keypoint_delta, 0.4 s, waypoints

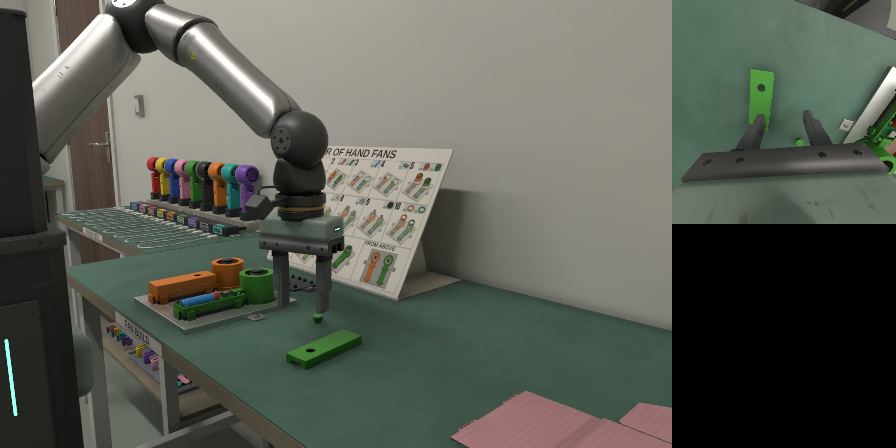R -49 237 715, 0 100 0, -88 0 47, 54. Base. Camera 304, 0 18 98, 100 1 0

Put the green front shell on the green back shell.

R531523473491500484512501514 B499500500
